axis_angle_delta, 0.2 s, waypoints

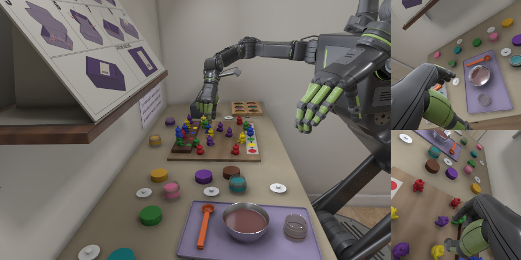R 521 -138 111, 0 1 -100, 48 88 1, 22, tips 15 21 124, 15 73 125, 6 43 74, -10 40 66, -22 39 59. L 397 400 273, 0 0 -100, -100 0 0, 96, tips 15 12 123, 21 -106 124, 4 -106 125, -13 -107 122, -28 -104 102. Base. Camera 714 834 458, -12 -92 -37, -99 15 -6

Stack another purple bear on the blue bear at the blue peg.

right position: -5.2 -1.3 -1.7; rotation: 0.00 0.00 1.00 10.5; gripper: 2.2; thumb: 0.0 0.0 0.0; index: 0.0 0.0 0.0; middle: 0.0 0.0 0.0; ring: 0.0 0.0 0.0; little: 0.1 0.0 0.0
left position: 0.0 0.0 0.0; rotation: 0.82 -0.55 0.15 0.1
base: 0.0 0.0 0.0
